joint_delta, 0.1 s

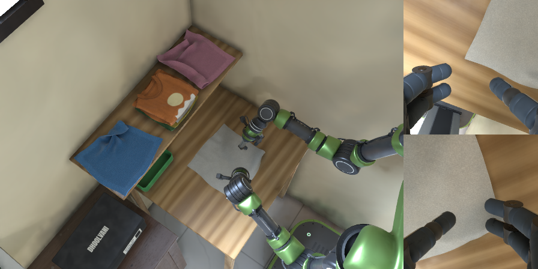R joints -1 13 85 37 -83 111, 575 -142 873, 0 0 -100, -34 -94 0, 30, tips 0 -25 146, 12 23 147, -12 23 146. L joints -11 3 112 32 -87 126, 503 82 952, 9 0 -100, 34 -94 3, 40, tips 0 29 146, 12 -28 146, -12 -28 147. Torso joints 697. Base. Camera 260 544 2493, 29 -34 -90, -81 -58 -4

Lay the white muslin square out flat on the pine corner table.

R501500487501510492500t500500500i500500500m500500500 L493530415502536486491t500495500i500505500m500505500 B500500500
